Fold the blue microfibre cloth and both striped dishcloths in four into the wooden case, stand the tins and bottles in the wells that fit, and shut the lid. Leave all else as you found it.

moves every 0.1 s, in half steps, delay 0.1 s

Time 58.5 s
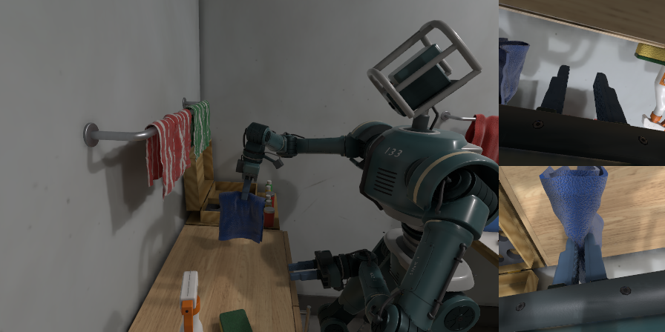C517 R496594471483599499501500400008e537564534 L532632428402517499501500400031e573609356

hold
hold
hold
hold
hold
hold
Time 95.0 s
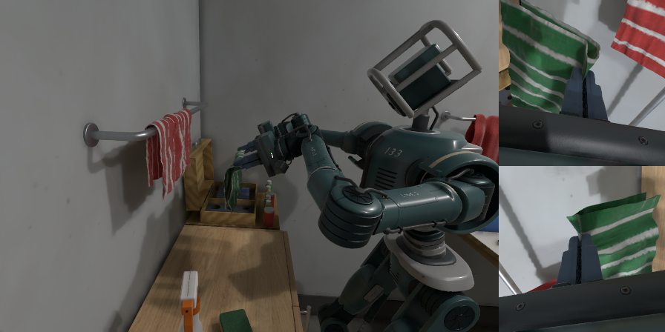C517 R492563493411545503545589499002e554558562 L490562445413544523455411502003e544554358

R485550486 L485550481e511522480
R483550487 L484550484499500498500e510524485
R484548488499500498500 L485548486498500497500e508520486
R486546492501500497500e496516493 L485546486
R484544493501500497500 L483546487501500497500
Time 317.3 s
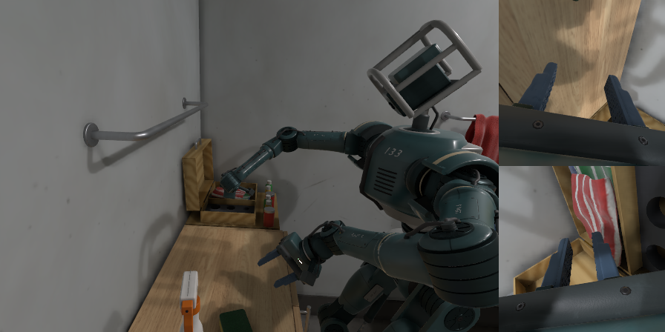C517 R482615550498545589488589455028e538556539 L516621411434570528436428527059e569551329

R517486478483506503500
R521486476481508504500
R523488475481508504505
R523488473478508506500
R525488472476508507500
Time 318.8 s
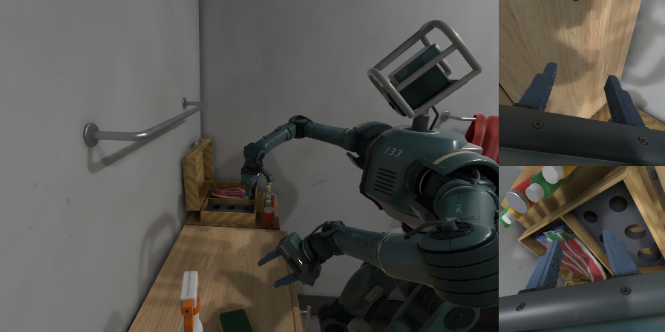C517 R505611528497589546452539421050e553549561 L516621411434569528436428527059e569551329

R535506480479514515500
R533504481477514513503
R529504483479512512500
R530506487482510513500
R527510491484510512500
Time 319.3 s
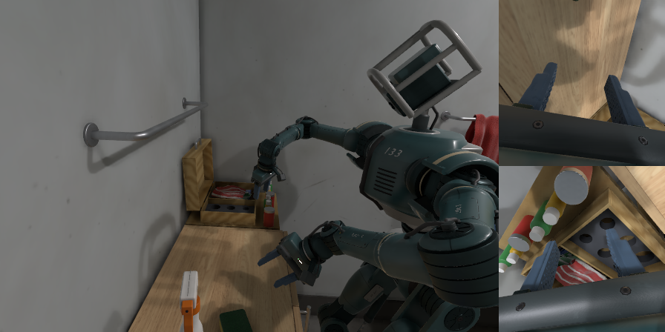C517 R513612523488595528439515423057e563551570 L516621411434569528436428527059e569551329

R527516494487508510500
R525524495491506508500
R522534494493506504503
R519536496493504504500
R515532498495504503500
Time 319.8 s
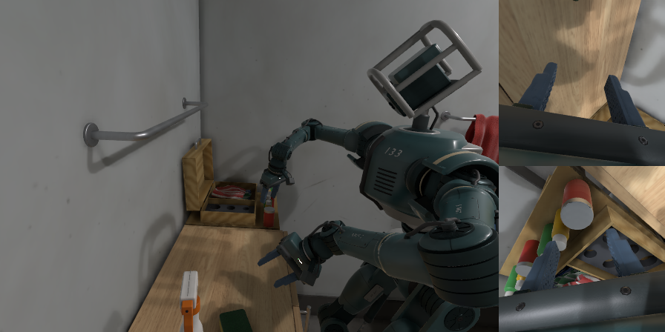C517 R520619521482596520433503426060e569554574 L516621411434569528436428527059e569551329

R510518501
R503506501
hold
hold
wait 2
R497506499
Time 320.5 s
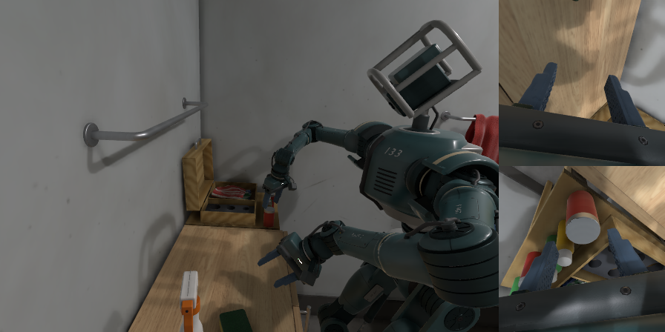C517 R522622521482597518432501427060e570555574 L516621411434569528436428527059e569551329

R495514499498500501500
R496520500
R497522502
R497524499e495500499
R499524498
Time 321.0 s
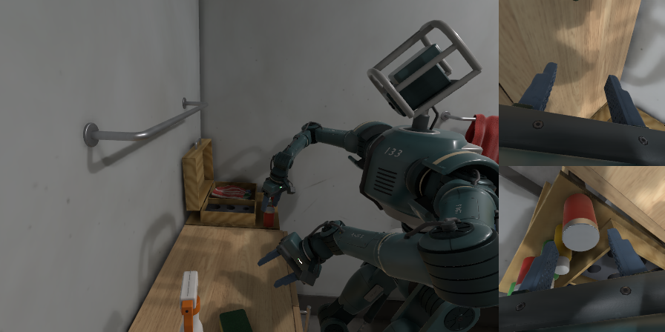C517 R521628521481597518432500427060e569557574 L516621411434570528436428527059e569551329

R500520500
R500516500
R500510500
hold
hold
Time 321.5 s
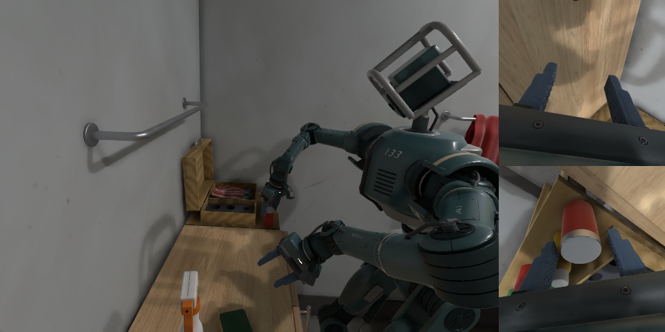C517 R521631521481597518432500427060e568558573 L516621411434569528436428527059e569551329

R500500500498498501496
hold
R500500500500500500496
hold
R500500500500500500496
hold
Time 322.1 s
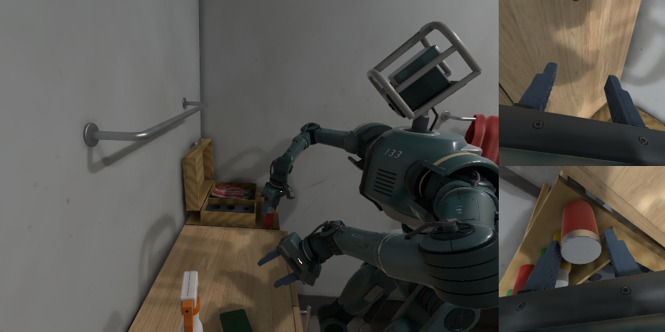C517 R521631521481597517432500427048e568558573 L516621411434570528436428527059e569551329

R500500500500500500496
hold
R500500500500500500496
hold
hold
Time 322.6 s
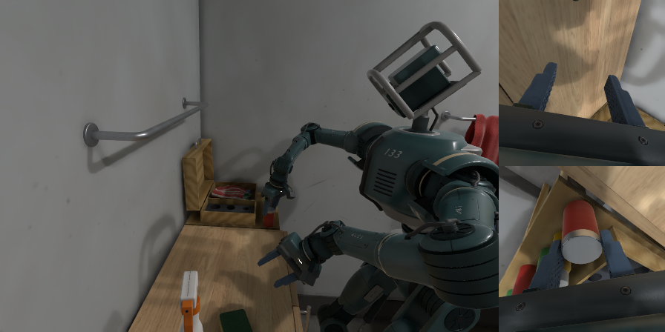C517 R521631521481597517432499427044e568558573 L516621411434569528436428527059e569551329

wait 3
R500490500
R500482500
R500476500
R500474500
R500470500
R500468500
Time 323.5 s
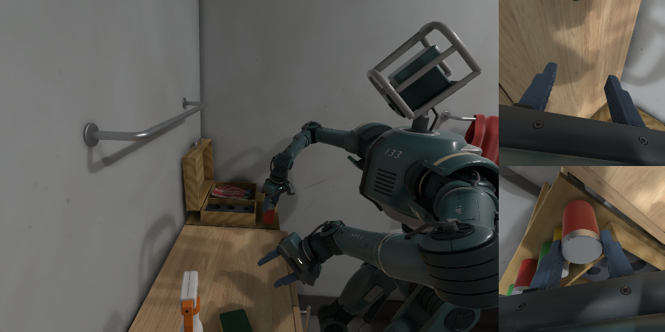C517 R521626521481597517432499427044e569556574 L516621411434569528436428527059e569551329

R500466500
R497464499500498500500
R491460501501494502500
R485460502500492500500
R479470503502490499500
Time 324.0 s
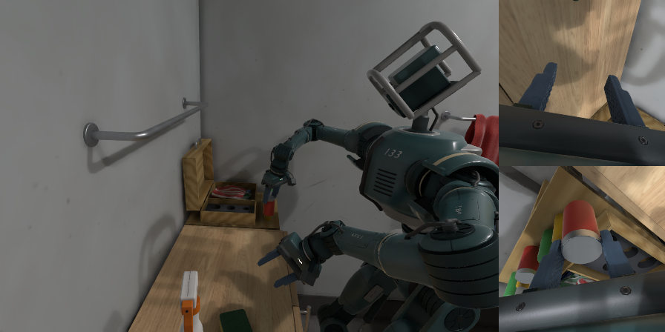C517 R519616521480597516434499425044e570553575 L516621411434569528436428527059e569551329

R472482504502488499500
R466490506500486500500
R458494508498486501500e493492495
R450494510501486502500e490488494
R447496512501484502500
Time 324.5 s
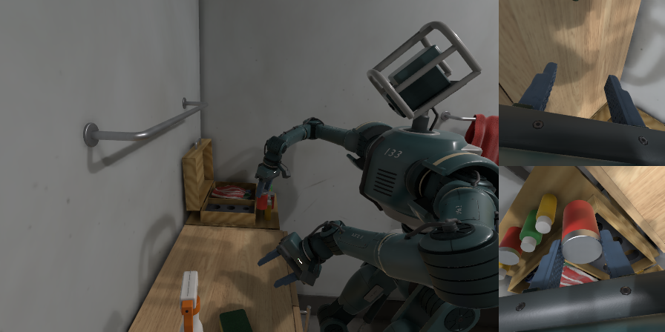C517 R510612523479597514444500417044e568551573 L516620411434569528436428527059e569551329

R446498510500482500500
R446498510500482500500
R449498508500484500500
R448498507499484503500
R450502506501484502500
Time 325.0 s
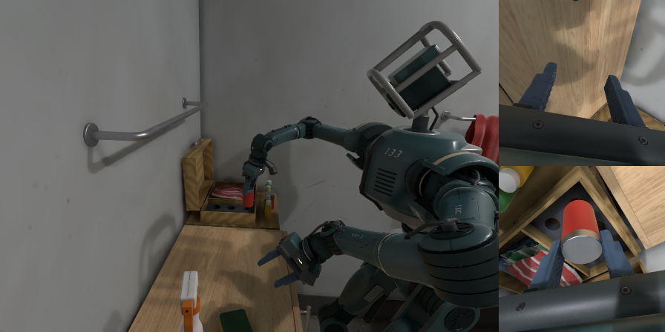C517 R496611526477597511458500409044e563551570 L516621411434570528436428527059e569551329

R452504505500484500500
R452504505500484500500
R452504505501484502500
R454504504500484500500
R456504504500484500500
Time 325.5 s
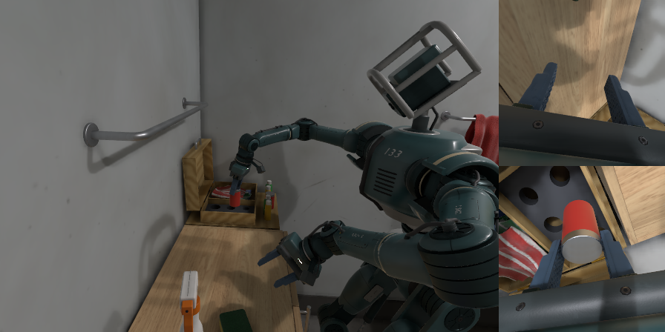C517 R483612527475597507472500404044e557553565 L516621411434569528436428527059e569551329

R458504503501486502500e479498480
R463506503501488502500e479498480
R464506502498488501500e483502482
R466508501500488500500
R469510502500490500500
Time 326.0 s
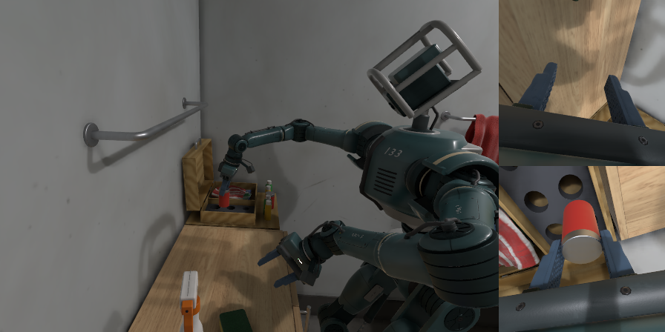C517 R472614528474597504485500401044e552553559 L516621411434569528436428527059e569551329

R473512502500492500500
R475512501501492502500
R477514500501492502500
R479514500500494500500
R484510500500496500500
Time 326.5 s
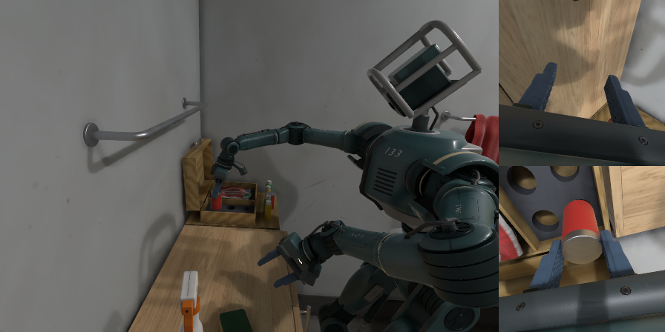C517 R465618528474597502493500400044e548556555 L516621411434570528436428527059e569551329

R491504501
R498500501500498500500
R500500500
hold
hold
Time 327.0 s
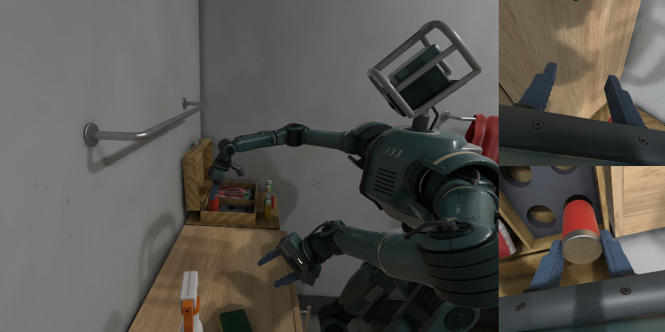C517 R463619529474597501495500400044e547556554 L516621411434569528436428527059e569551329

R497502499
R496506500
R496510500
R497510499
R498510501
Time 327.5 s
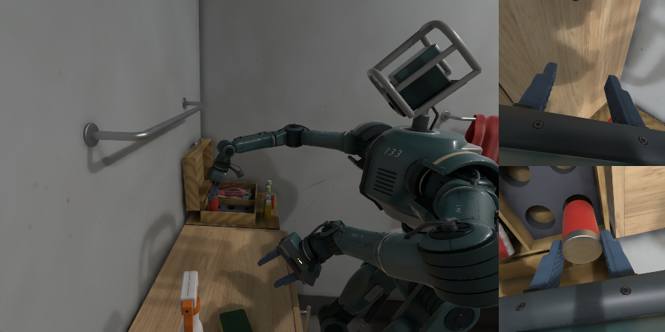C517 R462621529474597501495500400044e546557553 L516621411434570528436428527059e569551329

R500508500
R500506500
R500506500
R501506502
R501506502
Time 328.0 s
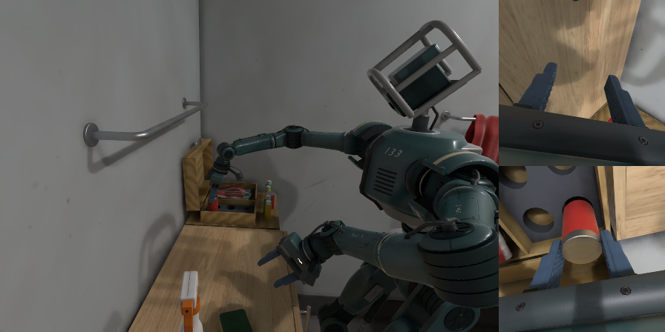C517 R462623529474597501495500400044e546558552 L516621411434569528436428527059e569551329

R500506500
R500506500
R500504500
R500504500
R500506500
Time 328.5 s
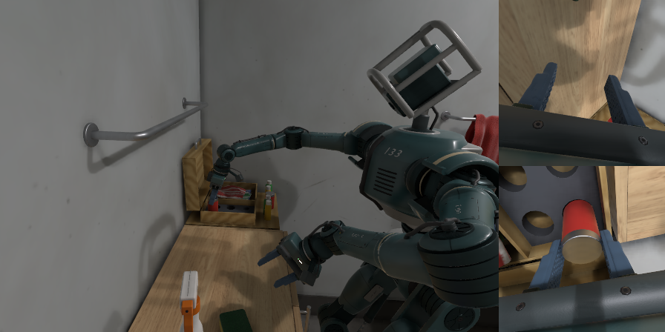C517 R462625529474597501495500400044e546559552 L516621411434570528436428527059e569551329

R502506499
R500506500
R500506500
R500506500
R502506499
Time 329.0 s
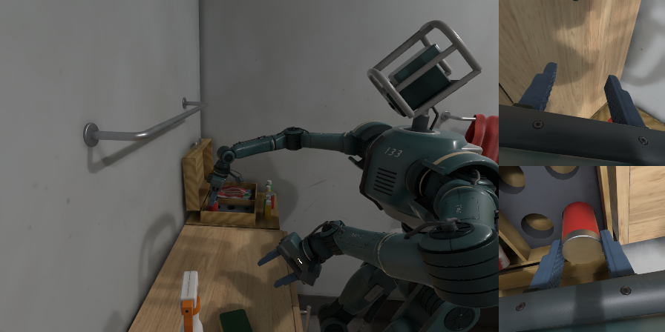C517 R462627529474597501495500400044e546560552 L516621411434570528436428527059e569551329

R502506499
R500506500
R500506500
R500506500
R500506500
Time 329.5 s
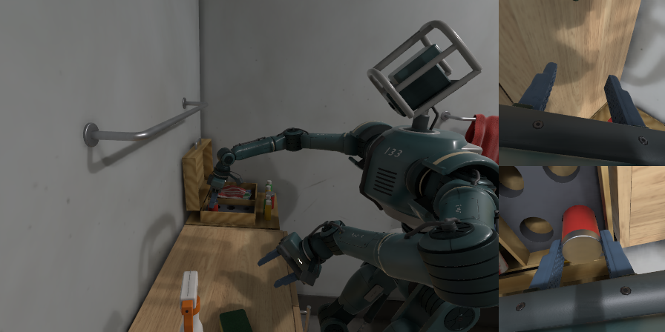C517 R462629529474597501495500400044e546561552 L516621411434570528436428527059e569551329

R500504500
R499504498
R500506500
R502508499
R500500500
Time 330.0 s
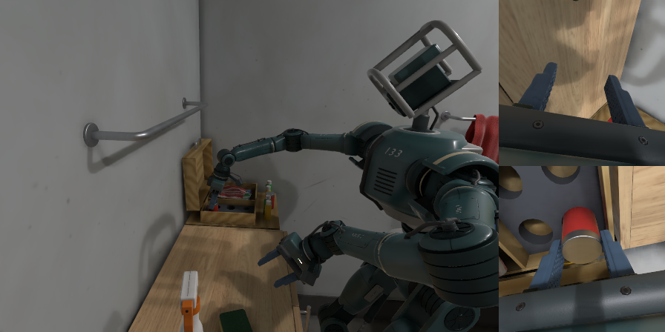C517 R462629529474597501495500400044e546562552 L516621411434569528436428527059e569551329

hold
hold
hold
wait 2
R500500500500500500510
R500500500500500500508
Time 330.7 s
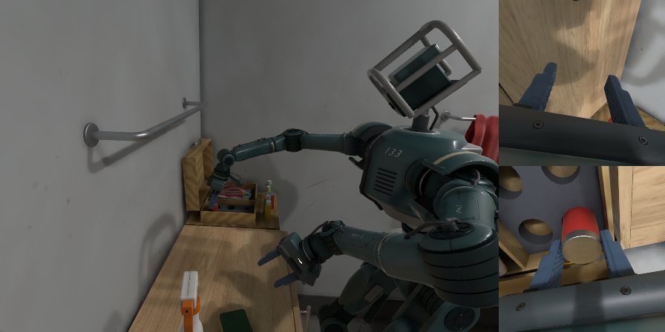C517 R462629529474597501495500400044e546562552 L516621411434569528436428527059e569551329

hold
hold
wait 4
R500488500
R502476499
R502468499
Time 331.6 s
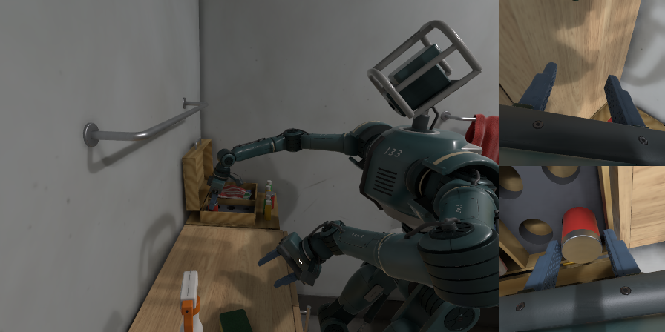C517 R462628529474597501495500400052e546560552 L516621411434570528436428527059e569551329

R501468502500500500503
R504470502500502500500
R509472504500506500500
R519472510500508500500
R531474517500512500500
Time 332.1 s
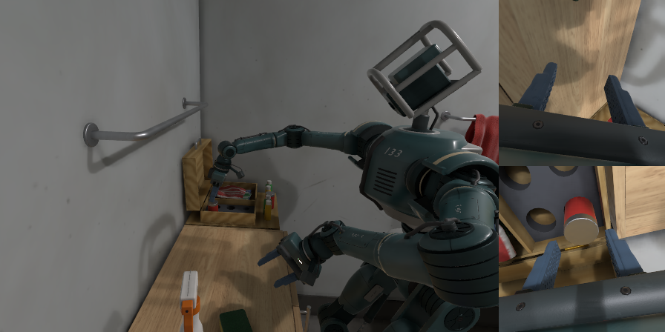C517 R464619529474597502492500400055e548557555 L516621411434569528436428527059e569551329

R540476525500512500500
R547480529499512498500
R549488529499514498503
R548494528500518500500e535490537
R547498529500518500500e538492534
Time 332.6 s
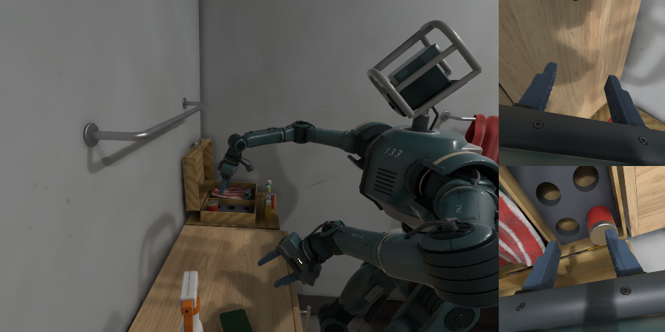C517 R476614536474597505480500402058e558554566 L516621411434569528436428527059e569551329

R549498532500518500500e541492532
R551498535499518498500
R552498534499518498500
R552500534500520500500
R552498534500520500500
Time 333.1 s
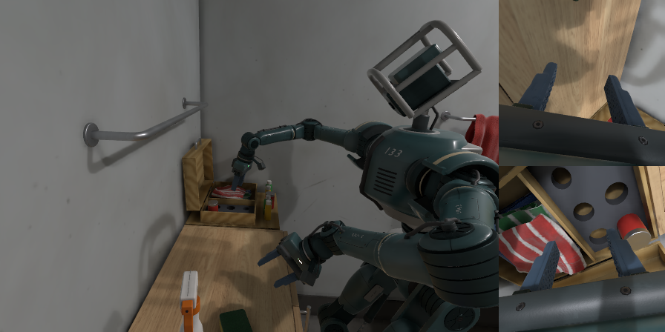C517 R489614545475597509463499407058e571553575 L516621411434570528436428527059e569551329

R552498534499518498500
R551500533499518498503
R549500529502518499500
R548500528502518499500
R546500524500516500500
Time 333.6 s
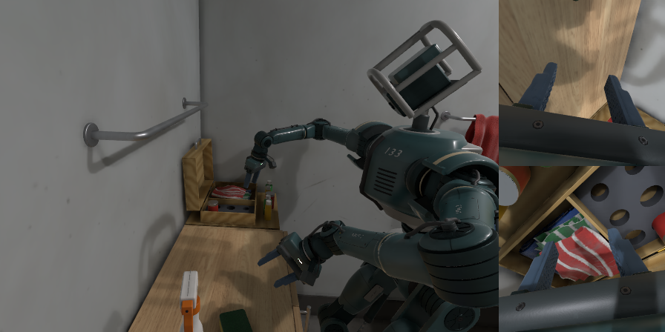C517 R503613554478596514447500415061e583554581 L516621411434569528436428527059e569551329

R545502522499514498500
R542506520499512498500
R538512517500510500500
R536518514500510500500
R535522512500508500500
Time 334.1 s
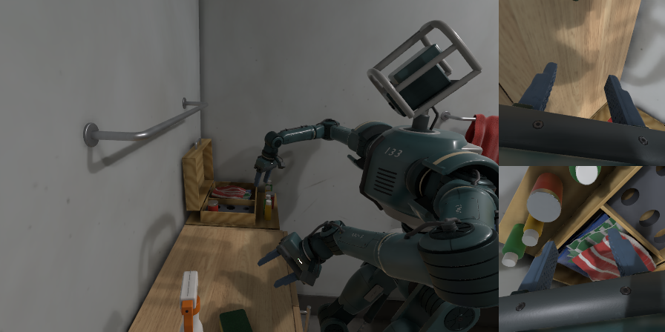C517 R515615559479597516437500422061e594555584 L516621411434569528436428527059e569551329

R530522512500508500500
R527520510500506500500
R524518509499506498500
R520516507
R511508503500502500500
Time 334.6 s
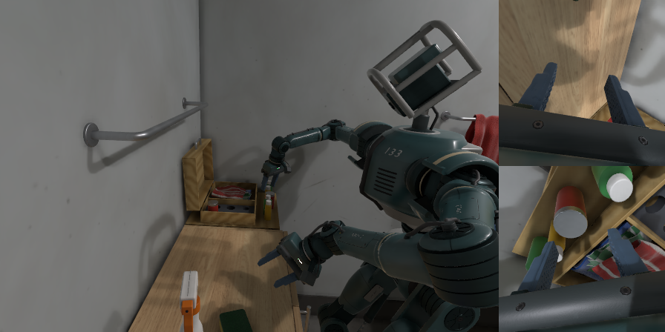C517 R523621562481597517432500427061e600555585 L516621411434569528436428527059e569551329

hold
R500500500
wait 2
R501506502
R504514502500500500497
R504522502
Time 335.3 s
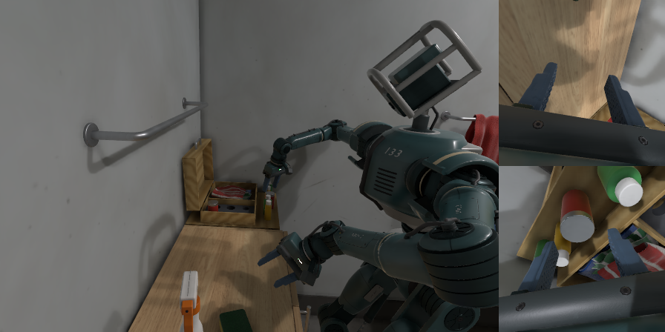C517 R524622562481597517432500427061e601555585 L516621411434569528436428527059e569551329

R504524502502502499500
R501526502
R500526500500500500500
R500522500
R500516500
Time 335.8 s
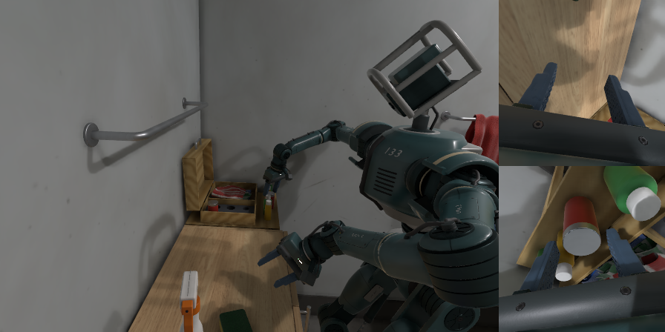C517 R524629563481597518431500427058e599556585 L516621411434570528436428527059e569551329

R500510500
hold
hold
hold
R500500500500500500496
hold
